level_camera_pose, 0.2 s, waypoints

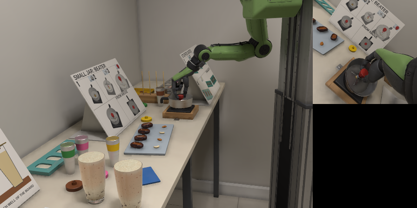R 95 417 1539, 0 100 0, -99 0 13, 6, tips 2 31 125, 27 60 126, 6 44 73, -10 41 64. Base. Camera 510, -1 28 96, 100 5 0
R524604635500600500401500513006t500500500i500500500m500500500r500500500 B500500500

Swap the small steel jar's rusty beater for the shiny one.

R524604635500600500401500513000t512504498i493497498
